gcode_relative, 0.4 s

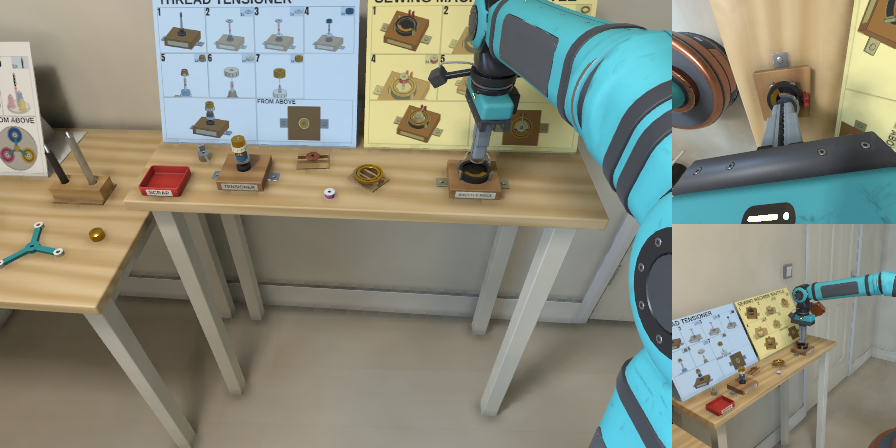R 685 -38 78, 0 0 -100, 100 -4 0, 4. Camera 6 223 580, 72 0 -70, -5 -100 -5

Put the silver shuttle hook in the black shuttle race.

G91 G1 X0.0 Y-0.4 Z-7.5 A0.0 B0.0 C0.0 S0.0
